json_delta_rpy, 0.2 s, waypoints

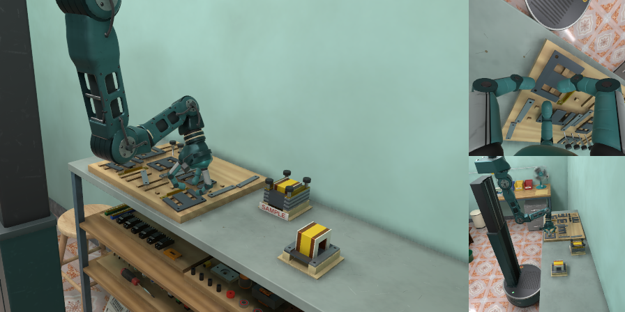R 380 53 81, -2 15 -99, -11 98 15, 39, tips 0 -30 141, 23 13 134, -24 14 135. Base. Camera -315 -943 665, 61 71 -36, 77 -64 5

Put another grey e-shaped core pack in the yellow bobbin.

{"arm": {"position": {"x": -1.5, "y": 6.2, "z": -1.6}, "rotation": {"roll": 0.5, "pitch": 0.1, "yaw": 0.1}, "grip": 0.31, "thumb": {"thumb_x": 0.0, "thumb_y": -1.8, "thumb_z": -3.7}, "index": {"index_x": 4.5, "index_y": 2.2, "index_z": 2.1}, "middle": {"middle_x": -3.4, "middle_y": 2.2, "middle_z": 1.1}}}
